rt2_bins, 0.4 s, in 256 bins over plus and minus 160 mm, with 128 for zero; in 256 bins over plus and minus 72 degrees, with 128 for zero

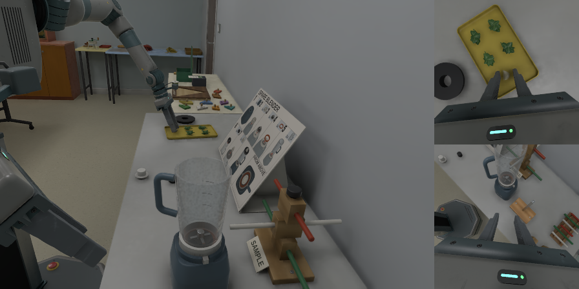R 512 -345 274, 28 41 -87, 83 -56 0, 44. L 331 674 26, 37 1 -93, 2 -100 0, 36. Base. Camera 709 -597 550, -12 90 -42, 99 15 6

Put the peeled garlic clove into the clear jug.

0 128 128 128 128 128 128 167 127 128 127 128 128 128 183 128 128 128
